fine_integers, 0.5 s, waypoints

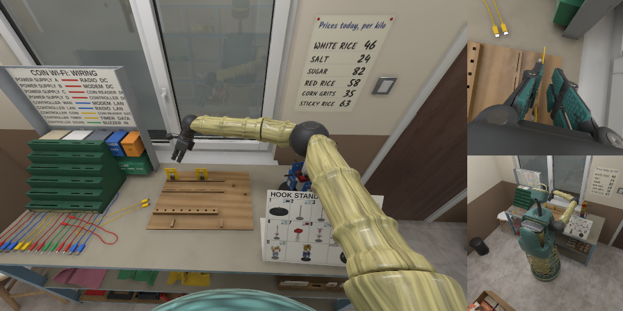R 826 303 200, 9 47 -88, 99 -13 3, 18. Base. Camera 136 1 774, 77 1 -63, 1 -100 0
82601,30317,20035,-20864,-18430,-5517,1799,0,0,0

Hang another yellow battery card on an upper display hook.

82857,33869,15383,-19437,-19678,-5360,1800,-3,2,2
